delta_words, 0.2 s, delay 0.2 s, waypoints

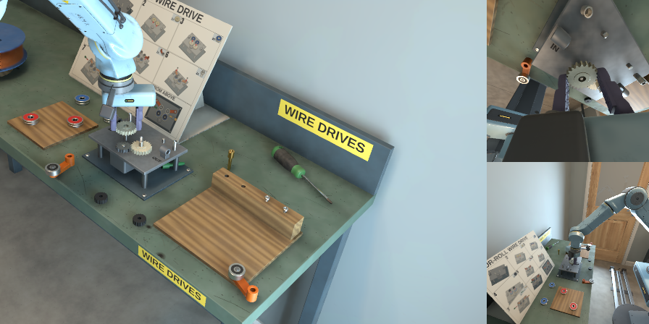R -181 615 930, 1 100 0, 97 -1 24, 40. Base. Camera 707, 8 59 81, 99 -14 0

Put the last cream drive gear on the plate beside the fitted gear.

R down 5 tipaway 0 close 10
